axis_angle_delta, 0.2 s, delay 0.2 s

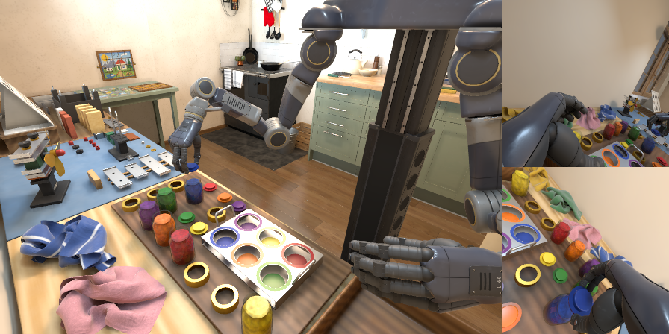R 488 -317 148, 1 0 -100, 88 47 1, 44, tips 15 16 124, 24 75 126, 6 75 125, -10 42 56, -22 41 51. L 436 250 237, 6 -92 -39, -95 7 -31, 76, tips 15 -1 124, 21 -92 126, 4 -92 125, -12 -93 122, -27 -94 107. Base. Camera 757 375 524, -52 -72 -47, -81 59 0

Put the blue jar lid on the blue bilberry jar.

right position: -0.1 0.0 -1.8; rotation: 0.79 -0.61 -0.07 0.7; gripper: 2.9; thumb: 0.0 1.1 -0.1; index: -0.1 -0.5 -0.1; middle: 0.0 -0.6 -0.1; ring: 0.0 0.0 0.0; little: 0.0 0.0 0.0
left position: 0.0 0.0 0.0; gripper: 7.6; thumb: 0.0 0.0 0.1; index: 0.0 0.0 0.0; middle: 0.0 0.0 0.0; ring: 0.0 0.0 0.0; little: 0.0 0.0 0.0
base: 0.0 0.0 0.0
